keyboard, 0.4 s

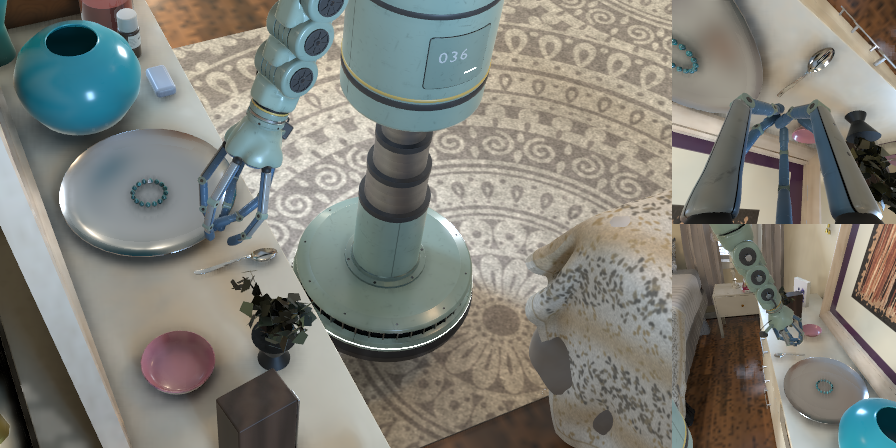R -110 1190 1024, -32 89 -33, 11 -31 -94, 32, tips 0 -9 192, -12 4 177, 16 22 191, -17 24 191, -11 -4 192. Camera 1275, 4 75 66, 100 -6 0

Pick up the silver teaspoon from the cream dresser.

> f40 x1
